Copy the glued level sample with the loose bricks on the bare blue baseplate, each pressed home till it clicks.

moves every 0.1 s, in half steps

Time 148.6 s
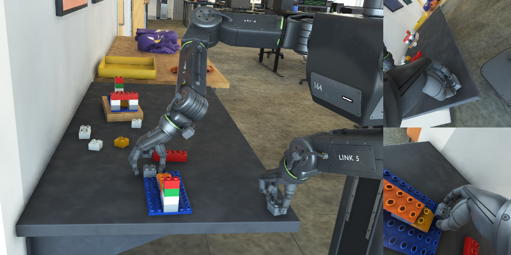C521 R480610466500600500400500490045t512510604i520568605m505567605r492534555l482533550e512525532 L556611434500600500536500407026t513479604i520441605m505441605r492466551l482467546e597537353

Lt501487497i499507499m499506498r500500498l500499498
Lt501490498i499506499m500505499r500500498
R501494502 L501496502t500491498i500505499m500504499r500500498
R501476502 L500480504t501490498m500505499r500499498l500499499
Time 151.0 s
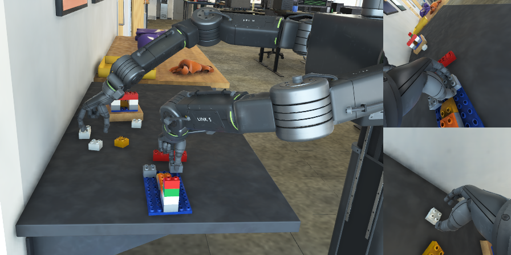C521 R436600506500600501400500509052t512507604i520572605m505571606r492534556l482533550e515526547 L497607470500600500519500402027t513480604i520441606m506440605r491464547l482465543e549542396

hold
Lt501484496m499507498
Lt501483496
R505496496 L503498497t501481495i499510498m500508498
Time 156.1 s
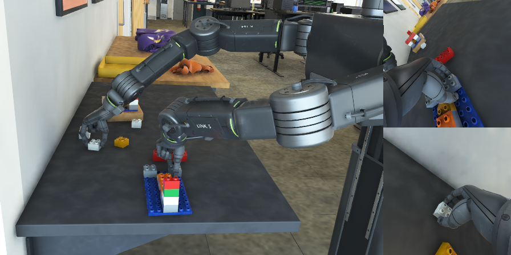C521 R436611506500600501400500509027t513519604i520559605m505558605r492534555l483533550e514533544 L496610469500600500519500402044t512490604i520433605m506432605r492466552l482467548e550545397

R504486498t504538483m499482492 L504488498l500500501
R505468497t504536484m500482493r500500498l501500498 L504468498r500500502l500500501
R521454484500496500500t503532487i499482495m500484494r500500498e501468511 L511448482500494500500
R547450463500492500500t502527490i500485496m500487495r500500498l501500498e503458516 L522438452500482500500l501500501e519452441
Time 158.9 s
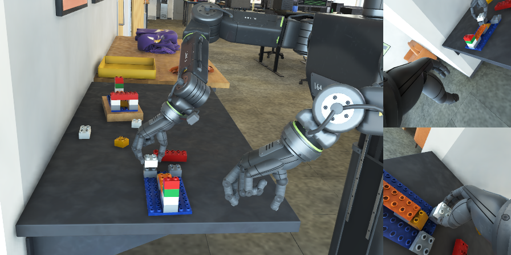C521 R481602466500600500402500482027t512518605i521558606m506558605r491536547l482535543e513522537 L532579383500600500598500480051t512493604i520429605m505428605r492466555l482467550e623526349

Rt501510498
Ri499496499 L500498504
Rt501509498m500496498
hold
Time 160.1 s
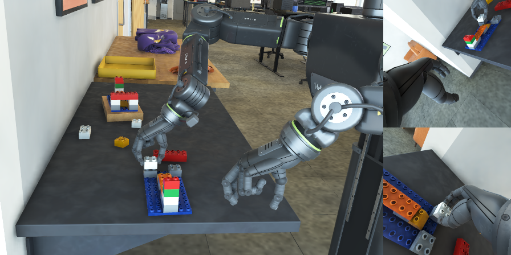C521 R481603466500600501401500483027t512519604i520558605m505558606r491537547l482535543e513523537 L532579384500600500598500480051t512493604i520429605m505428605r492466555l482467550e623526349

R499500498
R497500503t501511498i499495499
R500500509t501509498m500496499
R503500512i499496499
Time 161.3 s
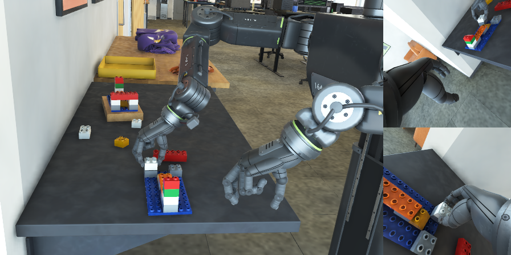C521 R481605466499600500401500483025t511520604i519557605m503557605r491536548l482535544e513525537 L532579384500600500598500480051t512493604i520429605m505428605r492466555l482467550e623526349

R499520503i498476491l500500499
Rt507542478i499478491
Rt507540480i500478492m502480491
Rt506538482i499479493
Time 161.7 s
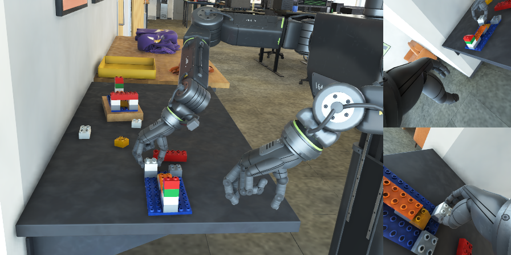C521 R481605466499600500401499483025t511519604i518557605m504557605r491536547l481535543e513525536 L532579384500600500598500480051t512493604i520429605m505428605r492466555l482467550e622525349

Rt506537483i499480493m500481492
Rt505536484i497482494m497482493
R501512502t504534486i498483494m497484493 L500500500500498500500
R502506504
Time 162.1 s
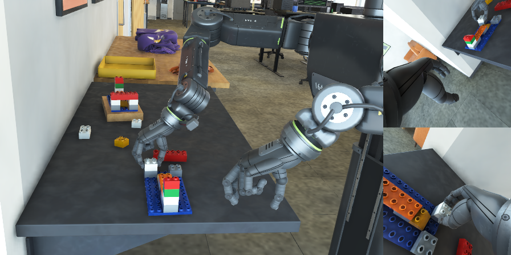C521 R481605466499600500401499483025t511519604i520556605m504557605r491536547l481535543e513525536 L532579384500600500598500480051t512493604i520429605m505428605r492466555l482467550e622526349

R502502504t502518495i499491498m500491497 L494502516
Rt500501500i499500500m500499500 L486506537500498500500
R502490504t500499500i499501500m500501500e500488500 L474512572500496500500e433486503
R502472504t500499500i500502500m500502500e502474504 L461518606500494500500
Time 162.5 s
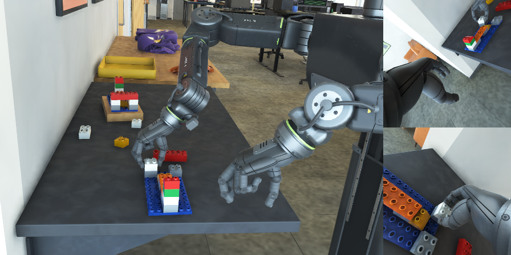C521 R481605466500600501401500483029t511516604i520558605m504558605r491536547l481535543e513525537 L530580388500600501598500482051t512493604i520429605m505428605r492466555l482467550e618525349

R506450517500494500500t500499500i500502500m500502500 L451524631498492501500
R513436542500486500500t500498500i500503500m500502500 L445526647498492501500
R523432578500472500500t501494500i500507500m500507500r500499502l500499502 L444528654501492502500
R531436609500462500500t501490500i500512500m500512500l500499503 L441528658501492502500e331508568
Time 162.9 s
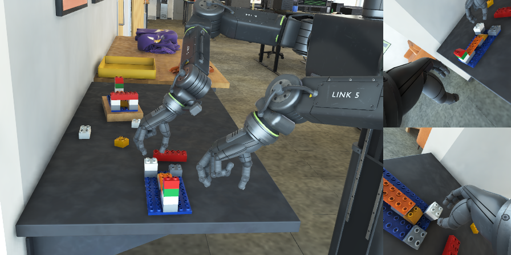C521 R482596471499600501403500476035t511514604i520562605m504561605r492536548l481535543e515518545 L521585410500600500599500486051t512493604i520429605m505428605r492466555l482467550e594524353

R538442630499452498500t501492500i500510500m501510500r500498505l501498504e572482669 L441530658501490502500e335516586
R543444639499448498500r500500504l501499504e596504683 L441530658501490502500e343522599
R544446643499448498500t500499500m501502500e617522675 L443530657501490502500e357532615
R543446639500448500500r500500502l500500502e631532658 L442530655501492502500e371534626
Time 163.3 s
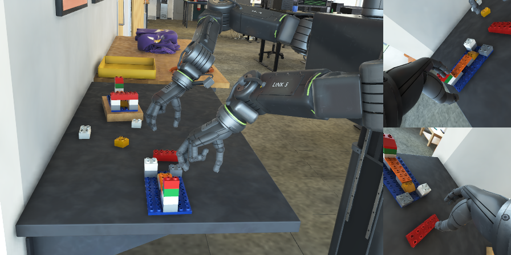C521 R488586493500600500413500450052t512506604i520571605m505571605r492535552l482533548e529517574 L510590436501600500600499492051t512493604i520429605m505428605r492466555l482467550e567526369

R538452624500454500500r500500502e626536624 L442530655501492502500e389538635
R530460598500462500500l500500501 L443530652501492502500e404538644
R522472567500474500500r500500501l501500501 L442530650501490502500e420540650
Rr500499501l501500501 L443530648501490502500e435534654
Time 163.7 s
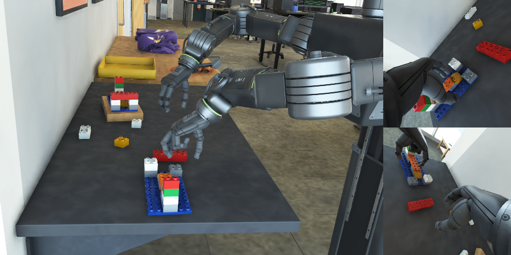C521 R494580511499600500427499432052t512507604i520571605m505571605r492535554l482533549e548522592 L500595462501600500600499497051t512493604i520429605m505428605r492466555l482467550e550532392

R506494513 L449528632501492502500
R503498503502498499500l500500501 L460522609501494502500
Rr500499501 L473514574e487532581
L487506539
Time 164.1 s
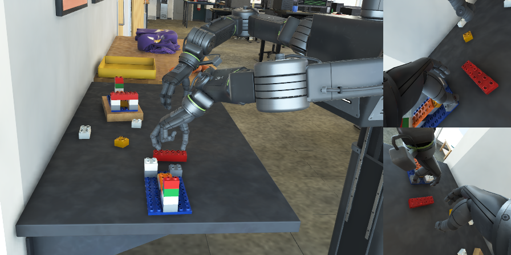C521 R494579513499600500429499430052t512507604i520571605m505571605r492534555l482533550e550523593 L493599482501600499600499501051t512493604i520429605m505428605r492466555l482467550e544537413

L495502513501498502500
hold
hold
hold
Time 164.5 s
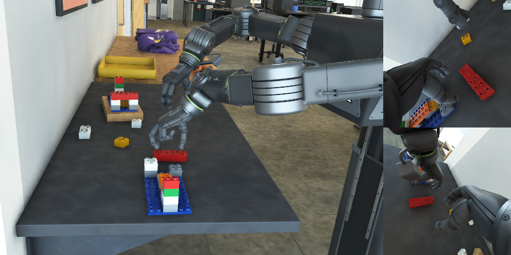C521 R494579513499600500429500430052t512507604i520571605m505571605r492533556l482533550e550523593 L492600484500600500600500502051t512493604i520429605m505428605r492466555l482467550e543539415

hold
hold
L503498497
R503498497 L504498494
hold
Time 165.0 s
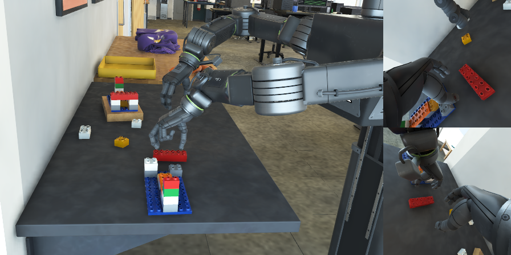C521 R494579513499600500429500430052t512507604i520571605m505571605r492533556l482533550e550523593 L492600484500600500600500501051t512493604i520429605m505428605r492466555l482467550e543539415

hold
hold
hold
B500498500
B501492500
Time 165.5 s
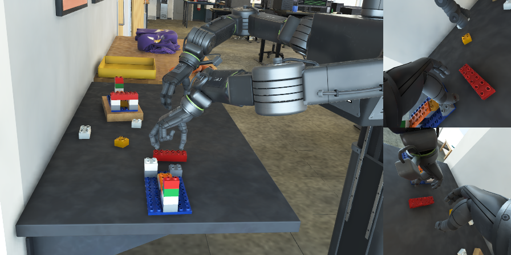C521 R494579513499600500429500430052t512507604i520571605m505571605r492533556l482533550e549523593 L492600484500600500600500502051t512493604i520429605m505428605r492466555l482467550e543539415

B502482500
B504472500
B505464500
B506456501
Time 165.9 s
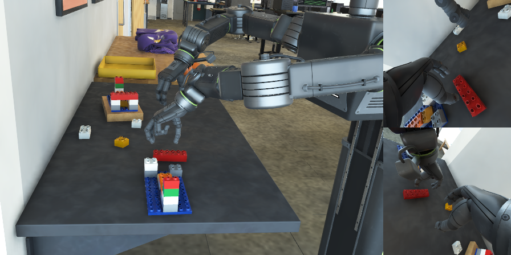C521 R489579524499600500429500430052t512507604i520571605m505571605r492533556l482533550e545523602 L487600495500600500600500501051t512493604i520429605m505428605r492466555l482467550e539539424

B507450501
B507445501
B508441500
B508438500
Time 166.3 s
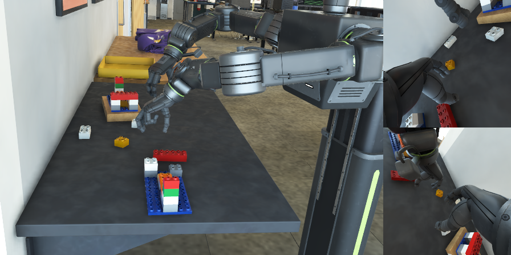C521 R479579546499600500429500430052t512507604i520571605m505571605r492533556l482533550e536523622 L477600516500600500600500502051t512493604i520429605m505428605r492466555l482467550e530539444

B508438500
B508440500
B508443501
B507447501
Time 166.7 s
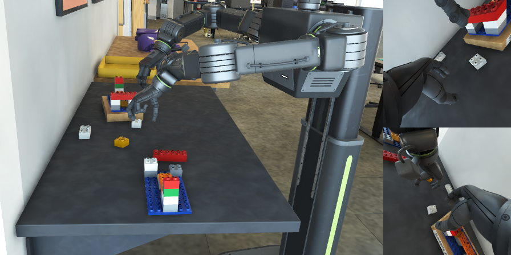C521 R469579568499600500429500429052t512507604i520571605m505571605r492533556l482533550e525523645 L467600538500600500600500502051t512493604i520429605m505428605r492466555l482467550e520539467

B506452500
L504498498 B505459500
B504468500
B503477500
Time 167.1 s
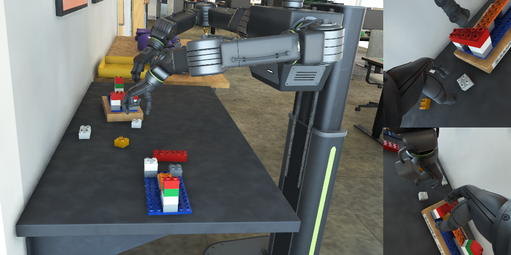C521 R463579583499600500429500430052t512507604i520571605m505571605r492533556l482533550e518523661 L460600553500600500600500502051t512493604i520429605m505428605r492466555l482467550e513539483

B502486500
hold
hold
hold
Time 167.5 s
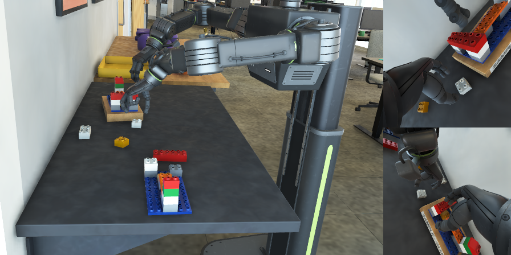C521 R462579584499600500429500429052t512507604i520571605m505571605r492533556l482533550e516523664 L460600555500600500600500502051t512493604i520429605m505428605r492466555l482467550e512539486

hold
hold
hold
hold
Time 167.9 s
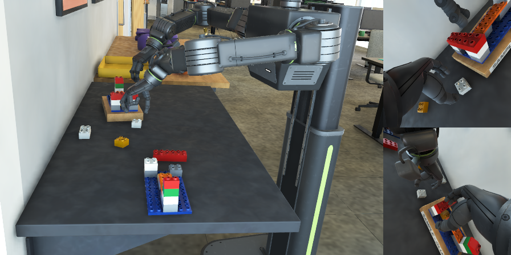C521 R462579585499600500429500430052t512507604i520571605m505571605r492533556l482533550e517523664 L459600555500600500600500502051t512493604i520429605m505428605r492466555l482467550e512539486

hold
L503512505500498500500e502522510
L500526513500496500500e505540520
L500542515e510560522
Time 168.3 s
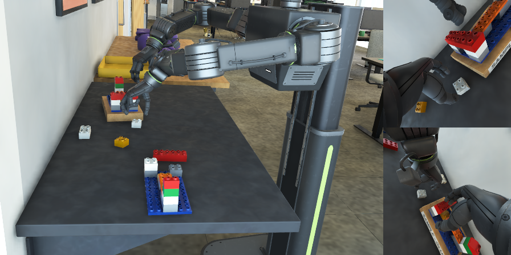C521 R462579584499600500429500429052t512507604i520571605m505571605r492533556l482533550e517523664 L459602556500600500600500503051t512493604i520429605m505428605r492466555l482467550e512542487

L501546511e513562518
L502544504501498502500e515560513
L502538499e514546507
L502526499e511536506
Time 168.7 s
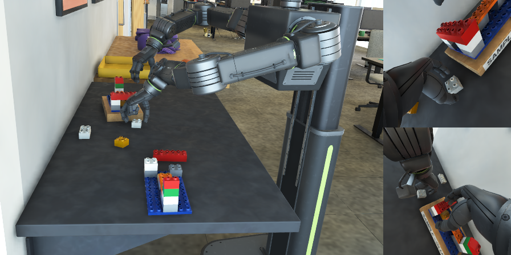C521 R462579584499600500429500429052t512507604i520571605m505571605r492533556l482533550e517523664 L459610557500600500600500504051t512493604i520429605m505428605r492466555l482467550e514551490

Lt500496500i500503500m500503500e509526505
Lt500490500i500509500m500508500
L504500498t500487500i500513500m500512500
Li500511500m500511500
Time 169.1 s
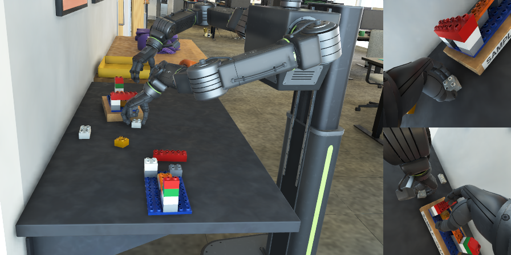C521 R462579585499600500429500429052t512507604i520571605m505571605r492533556l482533550e517523664 L459611557500600500600500504032t512483604i520439605m505437605r492466555l482467550e515554490

Lt501490499i499504500m500504500r500500499
Lt503475492i498511497m500510496r500500498l500500498
Lt505461482i498518494m500516493
Lt505461481i498521493m500519492r500500497
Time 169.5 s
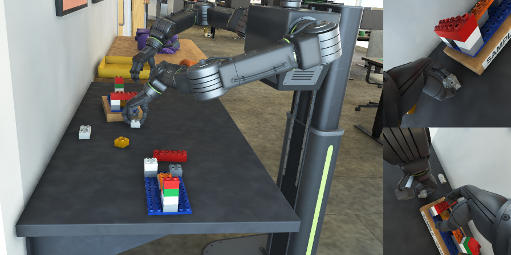C521 R462579584499600500429500429052t512507604i520571605m505571605r492533556l482533550e517523664 L459611557500600500600500504025t513478604i520440605m505440604r492466554l482467548e515554490

Lt504462481i498523492m499520492l501500498
L505486496500502500500t503467485i498521493m499518493r500500498
L506466493t503472488i498516495m499514495r500500498l501500498
L514452469500514500500t502477492i498512497m500511497r500500498l500500498e494464454
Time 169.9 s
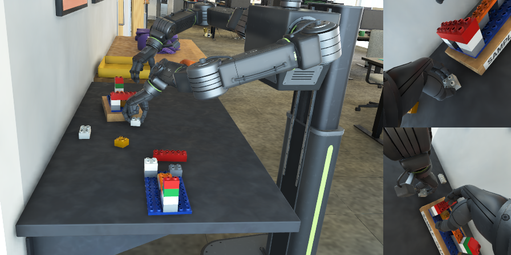C521 R462579585499600500429500429052t512507604i520571605m505571605r492533556l482533550e517523664 L459608557500600500600500503026t512479604i520441605m505440604r492466551l483467546e515554489

L530454436500530500500t502482495i498509498m499508498r500500498e503446406
L546464395500548500500t501486496i499508498m500507498r500500498l500500498e524448357
L559474367499560498500t501489498i500507499m500506499r500500498e551462331
L566482352499568498500t501491498i500505499m500505499r500499498l500499499e577468323
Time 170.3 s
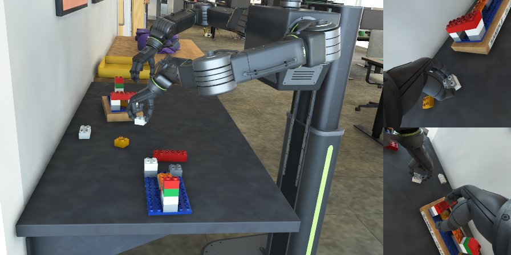C521 R462579584499600500429500429052t512507604i520571605m505571605r492533556l482533550e517523664 L466602540499600500597501477027t512480604i520441605m506440605r492467549l482467544e518546469

L569484349499572498500t501490498i499506499l500499499e593460334
L569486349501572497500t501488497e604446348
L569486349501572497500t502485496i499508498m500507498r500499499l500499499
L568486347501572497500t502483495i499509498m500508497
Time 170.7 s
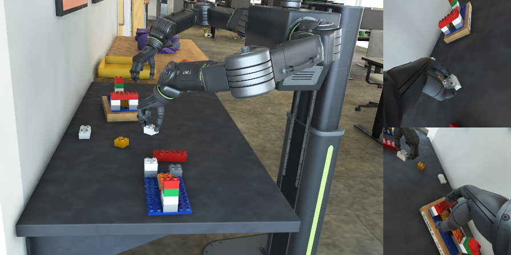C521 R462579584499600500429500429052t512507604i520571605m505571605r492533556l482533550e517523664 L477600515500600499580500439027t512480604i520441605m505440605r492465548l482466543e534538443

L568486347501570497500t502481495i499510498m500509497
L565484346502570499500t502480494i499510497m499509497r499499499
L566484348502570499500
L563486352502570499500t502481494
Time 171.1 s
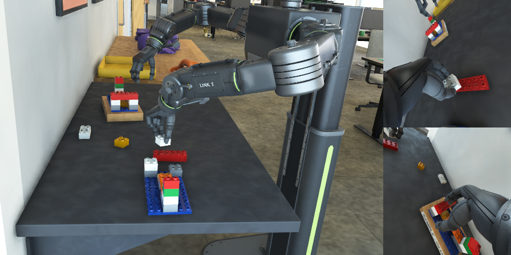C521 R462579584499600500429500429052t512507604i520571605m505571605r492533556l482533550e517523664 L488598490500600499550499413026t513480604i520441605m505440605r491464547l482465543e553532429

L564492358502568499500r500499500
L554506380502558499500t502480494i499511498
L540526415502542499500t502479493i499511497m500510496
L524532451501526497500
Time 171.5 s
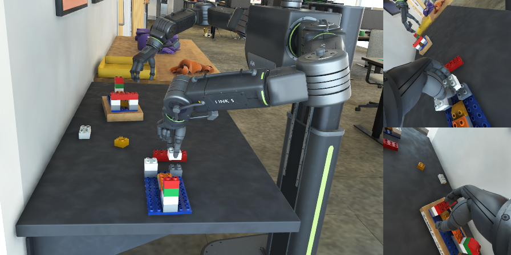C521 R462579584499600500429500429052t512507604i520571605m505571605r492533556l482533550e517523664 L496599471499600500521501402026t513479604i520441605m505440605r492464547l482465543e565535424

L511524477t502479494m500510497
L505510491t502480494i499510498m500509497
hold
Lt502481494i499509498m499508497
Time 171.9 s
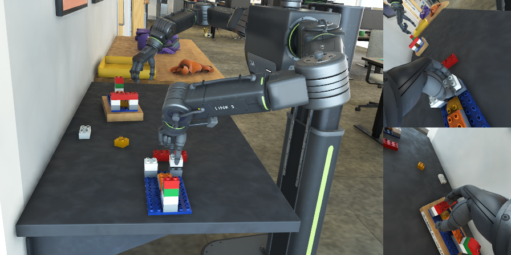C521 R462579584499600500429500429052t512507604i520571605m505571605r492533556l482533550e517523664 L497602469500600500517500401026t513480604i520441605m505440605r492464547l482465543e565536424

Lt502482495m499508498
Lt502484496i499508498m499507498
Lm500507498
L501500502
Lt501484496
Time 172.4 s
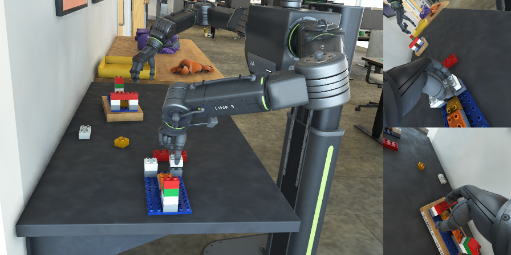C521 R462579584499600500429500429052t512507604i520571605m505571605r492533556l482533550e517523664 L497602469500600500517500401027t513480604i520441605m505440605r492464547l482465543e565536424

hold
hold
L501502502e494492501
L501506502500498500500e494494501
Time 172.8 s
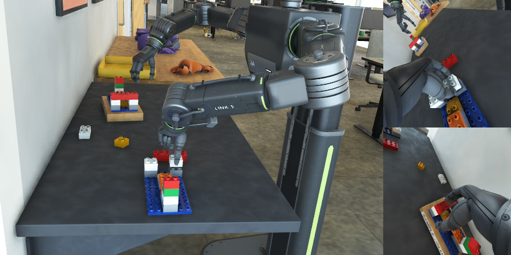C521 R462579584499600500429500429052t512507604i520571605m505571605r492533556l482533550e517523664 L497602469500600500517500401027t512480604i520441605m505440605r492464547l482465543e565536424

L501508502e498500501
L500508500e496502502
L499506498t502483495e495504503
L497504499
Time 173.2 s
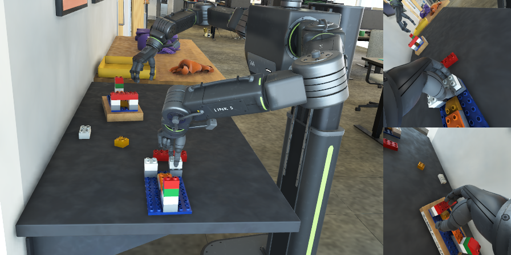C521 R462579584499600500429500429052t512507604i520571605m505571605r492533556l482533550e517523664 L497603469500600500518500402027t512480604i520441605m505440605r492464547l482465543e564536425

L499502503
L503502505t502481494i499510497m500509497
L508502503t502480494
L511502499t502479494
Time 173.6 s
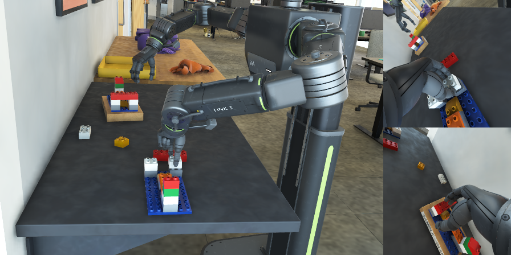C521 R462579584499600500429500429052t512507604i520571605m505571605r492533556l482533550e517523664 L497603470500600500518500402026t512480604i521441605m506440605r492464547l482465543e564536425

L508502494t503478493i498511498m499510497
L503502492t503477493
L500504496
L498506501t503474490i498514496m500513495
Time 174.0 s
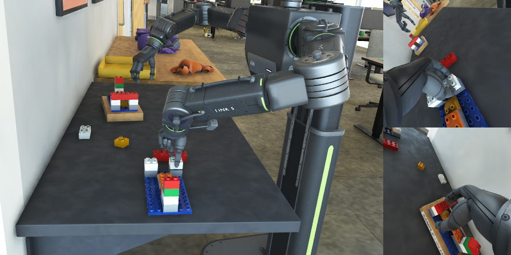C521 R462579584499600500429500429052t512507604i520571605m505571605r492533556l482533550e517523664 L497604469500600500518500402026t513479604i520440605m505440605r492464547l482465543e565536425

L499510503t505462480i498522492m500519491
L501516502t505459478i498523491m499521490
L501520502t506458477i497524491m499521491
L503524501
